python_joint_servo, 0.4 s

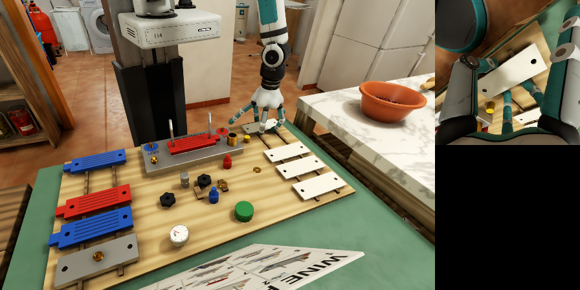R joints -24 47 114 0 19 37, 473 181 30, -1 0 -100, 97 -25 0, 64, tips 0 -40 146, 112 -36 130, 23 32 146, -24 33 146, -113 -36 129. Torso joints 755. Base. Camera 914 -367 481, -61 48 -63, 60 80 3
arm.servo_j([-0.411, 0.821, 1.998, 0.008, 0.325, 0.652])
arm.gripper.move(0.064)
arm.move_thumb(0.000, -0.040, 0.146)
arm.move_index(0.112, -0.036, 0.130)
arm.move_middle(0.023, 0.032, 0.146)
arm.move_ring(-0.024, 0.033, 0.146)
arm.move_little(-0.113, -0.036, 0.129)
torso.move(0.755)
base.move(0.000, 0.000, 0.000)

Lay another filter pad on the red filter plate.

arm.servo_j([-0.411, 0.830, 1.994, 0.008, 0.318, 0.652])
arm.gripper.move(0.056)
arm.move_thumb(0.000, -0.035, 0.146)
arm.move_index(0.113, -0.036, 0.130)
arm.move_middle(0.021, 0.029, 0.147)
arm.move_ring(-0.022, 0.030, 0.146)
arm.move_little(-0.112, -0.036, 0.129)
